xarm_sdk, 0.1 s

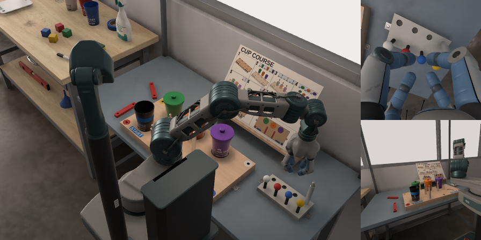R -256 -485 157, 1 1 -100, -94 34 0, 31, tips 0 -25 157, 25 0 157, 0 25 157, -26 0 157. Base. Camera -644 438 1226, 55 -49 -68, -67 -74 0
arm.set_servo_cartesian([-255.8, -485.0, 157.5, -179.9, 0.6, -109.9])
arm.set_gripper_position(167)
arm.move_thumb(0.0, -25.4, 157.4)
arm.move_index(25.2, 0.0, 157.1)
arm.move_middle(0.0, 25.0, 157.3)
arm.move_ring(-25.7, 0.0, 157.1)
base.move(0.0, 0.0, 0.0)

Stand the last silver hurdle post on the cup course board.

arm.set_servo_cartesian([-303.6, -501.4, 148.6, -180.1, 0.1, -112.1])
arm.set_gripper_position(165)
arm.move_thumb(0.0, -25.5, 157.4)
arm.move_index(24.9, 0.0, 157.2)
arm.move_middle(0.0, 25.1, 157.2)
arm.move_ring(-25.2, 0.0, 156.9)
base.move(-0.3, 0.0, 0.0)
